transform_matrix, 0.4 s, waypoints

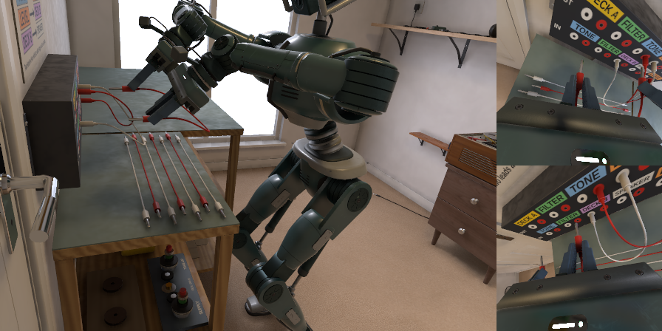R 543 20 244, 71 18 -68, -4 -96 -29, 12. L 520 159 211, 71 -18 -68, 3 -96 29, 13. Base. Camera 647 913 448, -40 -82 -41, -91 39 11
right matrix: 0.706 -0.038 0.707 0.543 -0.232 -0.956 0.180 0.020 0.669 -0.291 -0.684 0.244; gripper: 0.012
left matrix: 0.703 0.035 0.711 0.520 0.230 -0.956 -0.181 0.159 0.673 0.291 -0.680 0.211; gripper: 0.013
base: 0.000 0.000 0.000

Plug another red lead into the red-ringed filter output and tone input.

right matrix: 0.705 0.000 0.709 0.592 -0.223 -0.949 0.221 0.043 0.673 -0.314 -0.670 0.226; gripper: 0.007
left matrix: 0.707 -0.004 0.707 0.589 0.218 -0.950 -0.223 0.142 0.673 0.311 -0.671 0.161; gripper: 0.007
